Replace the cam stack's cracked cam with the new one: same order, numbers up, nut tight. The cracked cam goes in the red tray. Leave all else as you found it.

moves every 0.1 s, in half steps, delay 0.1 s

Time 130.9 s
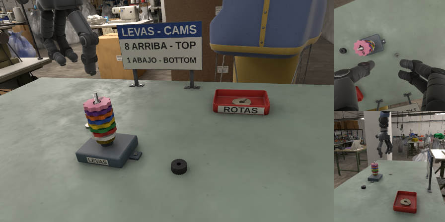C527 R446531379500600500422500562058t500452675i515532661m485532661e441416484

R475554541t500512485i500495500m500495500
R486566524t500510490i500497500m500497500
R494572513500502500500t500508496
R501574508t500507499i500499500
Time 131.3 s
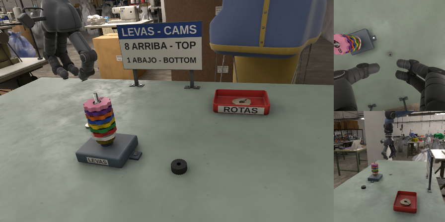C527 R441544387500600500422500562036t500467659i515526660m485526660e434422491

R502572504t500506500e479554488
R503570500t500498500i500498499m500498499e474568487
R503566500t500502500i500499500m500499500e477566487
R503550500
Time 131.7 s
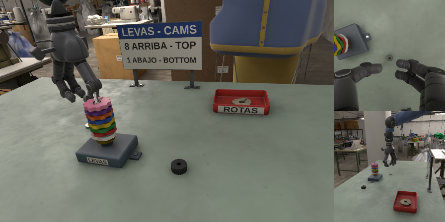C527 R440560387500600500422500563031t500471658i515524660m485524660e430433489

R504530501m500501500
R504512501t500502500
hold
hold
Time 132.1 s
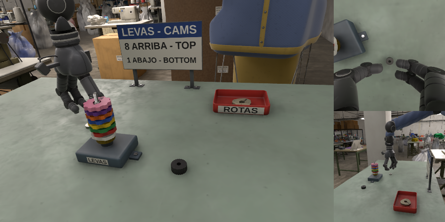C527 R440566387500600500422500563028t500474659i515524660m485525660e428439488

hold
R503504500
R503514500
R503524500
R503530500
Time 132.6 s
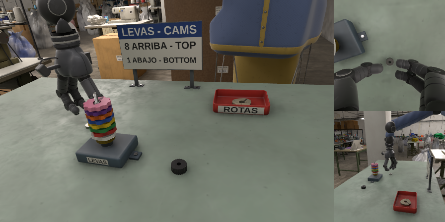C527 R440568387500600500422500563028t500474659i515524660m485525660e428440487

R503526500
R504520501
R504516501
R503514503
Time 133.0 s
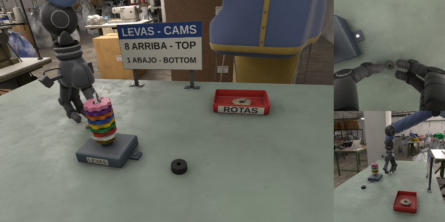C527 R440574387500600500422500563028t500474659i515524660m485525660e427443486

R502506501
hold
hold
hold
R503498500t500505500i500495500m500495500
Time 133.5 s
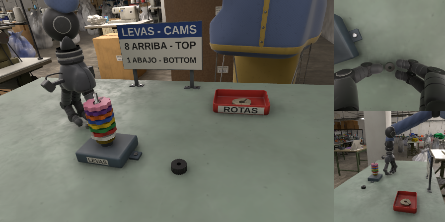C527 R440576387500600500422500563028t500474659i515524660m485525660e427445486

R503500500
R504500501i500495500
Rt500503500i500495500m500495500
Rt500503500i500495500m500495500
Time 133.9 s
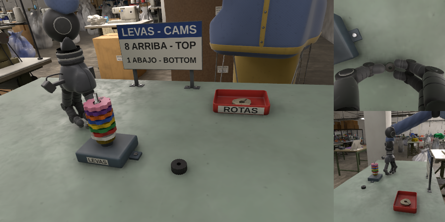C527 R441577387500600500422500563019t500479659i515519660m485520660e427445486

Rt500503500i500495500
Rt500503500i500495500m500495500
Rt500504500i500495500m500495500
Rt500500499i500499500m500499500
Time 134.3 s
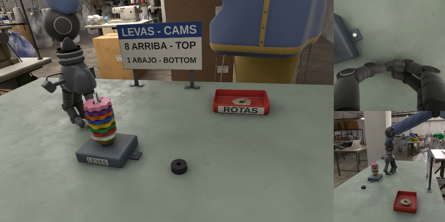C527 R441577387500600500422500563012t500481659i515514660m485516660e427445486

Rt500503497i500497498m500498498
Rt500506495i500495496m500495496
Rt500508495
Rt500509496i500493497m500494497
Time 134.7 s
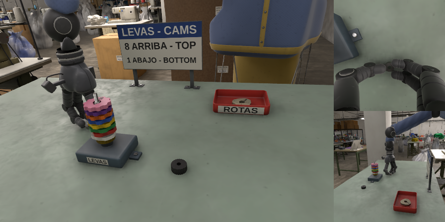C527 R441577387500600500422500563012t500481659i515514660m485515660e427445486

R503494500
R503486500
R503476500
R502454501502500501500
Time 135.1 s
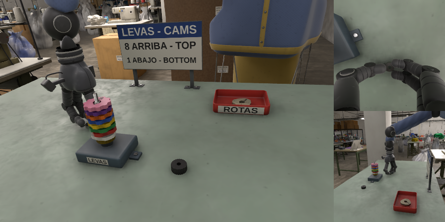C527 R441575387500600500422500563011t500481659i515514660m485515660e427444486

R502430501
R504408498502500504500e517448504
R504396498503500505500e524440502
R510392490503500505500e529442493
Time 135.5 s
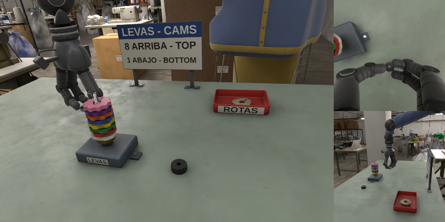C527 R441560387498600501422498563011t500481659i515514661m485515660e429437488

R516394480e534446484
R527406460505500504500e543454460
R542424441503500505500e553466437
R553450425503500505500e561478418
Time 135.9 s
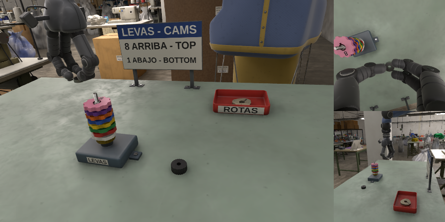C527 R445539381496600503422495563011t500481659i515514661m485515660e436424485

R558472416503500505500
R558486416
R553496425
R541498443
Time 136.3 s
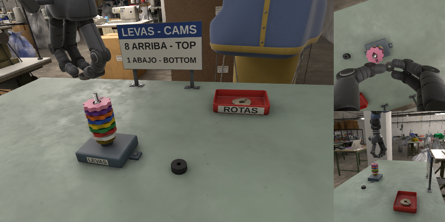C527 R456534363493600505422492563011t500481659i515514661m485515660e449421468

R530502460
R519508477
R513514487
R505510497
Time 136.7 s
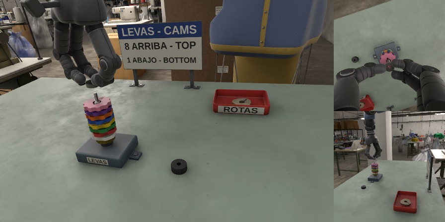C527 R461536355493600505423492563011t500481659i515514661m485515660e456423458

hold
hold
R504496501
hold
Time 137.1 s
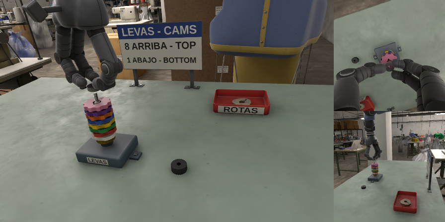C527 R461537355493600504422492563011t500481659i515514661m485515660e456424458

R502500501497500497500
R500504503495500493500
R499508504
R502508504
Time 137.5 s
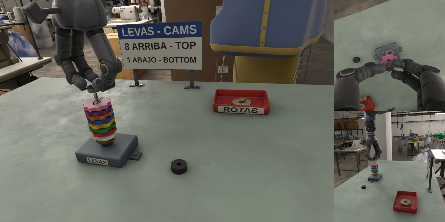C527 R461538355496600502422495563011t500481659i515514661m485515660e453425459

R504510501
R504508501
R503508503
R503508503
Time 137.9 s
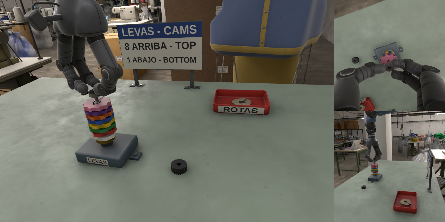C527 R461540356496600502422495563011t500481659i515514661m485516660e452426460

R503510500
R503508500
R504508501
R504506501
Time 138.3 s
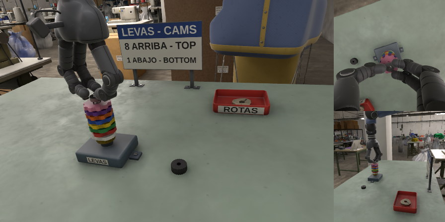C527 R461543356496600502422495563011t500481659i515514661m485515660e452428459

hold
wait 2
Rt500504498i500496498m500497499
Rt500499500i500499500m500499500
Rt500498500i500502500m500502500
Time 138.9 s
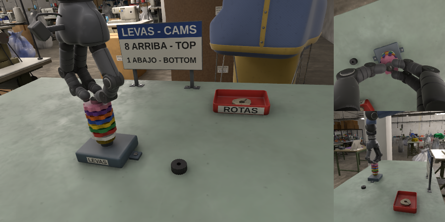C527 R461544356496600502422495563011t500481659i515514661m485516660e451428459

R503494500t500497500i500503500m500503500
R502484501498500499500t500495500i500505500m500505500
R503474503t500491500i500511500m500510500
R504462501498500499500i500511500m500509500
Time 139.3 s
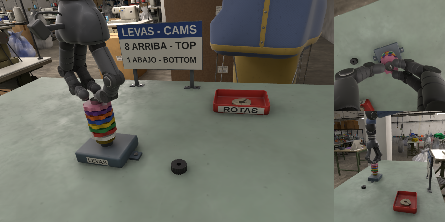C527 R461543355496600502422496563017t500478659i515517661m485518660e451428460

R507456498500500497500m500507500
R518464494500498497500t500498499i500504499
R532478490500494497500
R549490481500490500500
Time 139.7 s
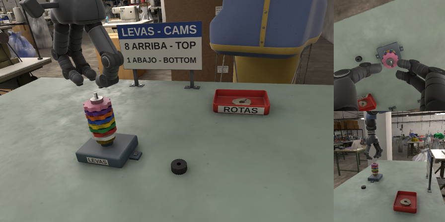C527 R463535355498600501422498562034t500471659i515527661m485527660e452424461

R563494473500488500500
R580498464500484497500e541500459
R590500462500478497500
R594508460498474499500
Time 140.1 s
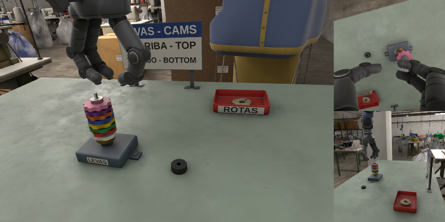C527 R475534349499600501416499555034t500471658i515527660m485527660e458423455

R594520460498472499500
R582544466500474500500
R567566472500474500500
R546584481498476499500
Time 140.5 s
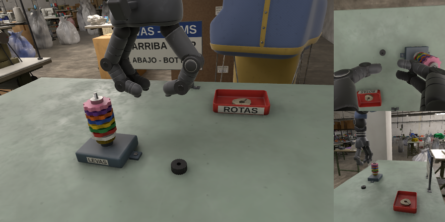C527 R494539341500600501407499538034t500471658i515527660m485527660e469425445

R528590491498478499500
R511586499498484499500
R506574499498488499500
R502552501
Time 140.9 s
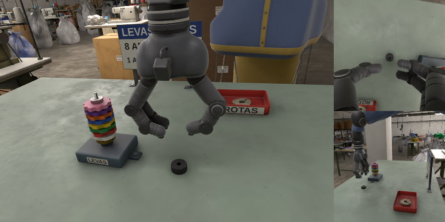C527 R500558338500600501403500522034t500471658i515527660m485527660e471435438

R504532501
R504510501
R503502503499500502500
R502498501
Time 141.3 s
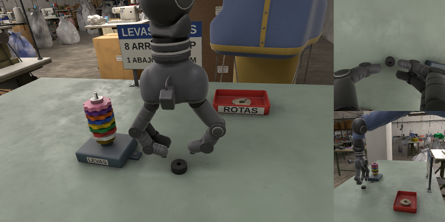C527 R500567338500600500402500520034t500471658i515527660m485527660e470440436

hold
R503498500
R504506501
R504518501
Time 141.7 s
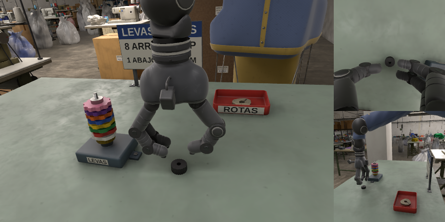C527 R500567338500600500402500520034t500471658i515527660m485527660e470440436

R504532501
R503538500
R503534500
R503522500
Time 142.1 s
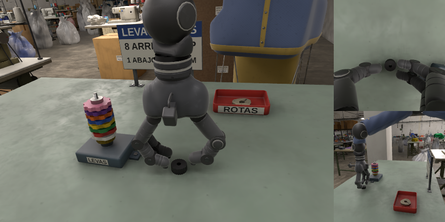C527 R500574338500600500402500520034t500471658i515527660m485527660e470444435

hold
R502500501
hold
hold
R504500501t500506500i500496500m500496500
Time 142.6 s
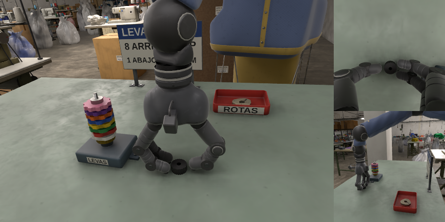C527 R500576338500600500402500520034t500471658i515527660m485527660e469446434

Rt500507500i500495500m500495500
R504500501m500495500
Ri500495500m500495500
Rt500497500i500495500m500500499
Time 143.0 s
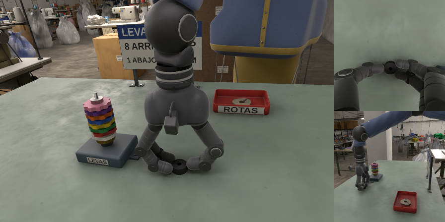C527 R501577338500600500402500520024t500477658i515523660m485523660e469446434

Ri500495500
Rt500500499i500500499m500498499
R503496500t500504498i500500499m500496499
R503486500t500503499i500502500m500497500
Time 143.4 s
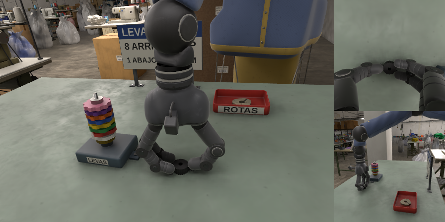C527 R501577338500600500402500520025t500474658i515520660m485522660e470447434

R503470500t500503500i500499500
R502444501500496500500m500497500
R502422501500492500500m500497499
R502400501500486500500t500503498i500498499m500496498
